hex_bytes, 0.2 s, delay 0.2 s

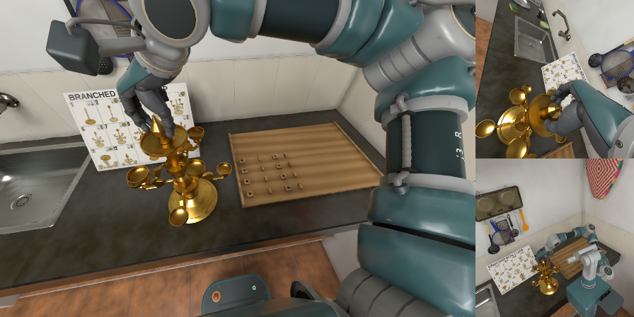R -163 208 256, 0 100 1, -90 0 44, 41, tips 15 19 124, 24 75 126, 7 75 125, -10 40 65, -22 39 59. Base. Head -10 50. Camera 543, 0 77 64, 100 0 0

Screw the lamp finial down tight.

80580280680C7F12D491D800800800800800800800800800800800800800800800800800800800800
